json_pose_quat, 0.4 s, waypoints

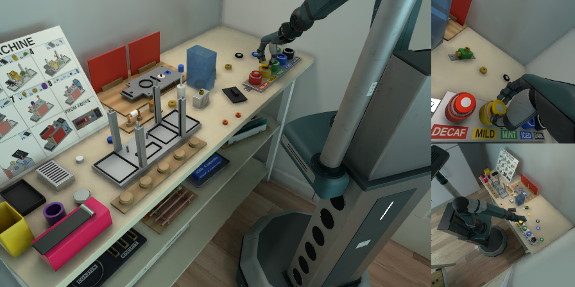R 483 87 906, 2 0 -100, 99 16 2, 31, tips 15 23 124, 24 68 125, 7 69 125. Base. Camera -496 670 1471, 69 -29 -66, -33 -94 7
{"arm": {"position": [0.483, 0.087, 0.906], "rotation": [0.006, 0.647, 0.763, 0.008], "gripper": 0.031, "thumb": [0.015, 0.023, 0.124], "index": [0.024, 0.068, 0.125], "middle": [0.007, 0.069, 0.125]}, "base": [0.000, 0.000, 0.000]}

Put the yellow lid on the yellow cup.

{"arm": {"position": [0.485, 0.086, 0.896], "rotation": [0.005, 0.646, 0.763, 0.009], "gripper": 0.017, "thumb": [0.016, 0.032, 0.123], "index": [0.023, 0.064, 0.124], "middle": [0.006, 0.064, 0.123]}}
